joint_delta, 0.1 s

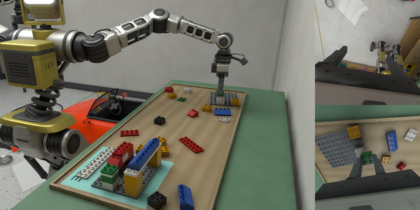R joints 112 31 105 68 61 74 -11, 281 -672 904, -1 0 -100, -99 -15 1, 30. L joints 14 113 12 118 123 -101 31, 289 364 1073, 0 0 -100, 0 -100 0, 110. Torso joints 339. Base. Camera -844 -800 1272, 87 32 -37, 35 -94 0

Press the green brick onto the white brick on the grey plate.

R476509521451507505534470 L501499499500500499500500 B500500500
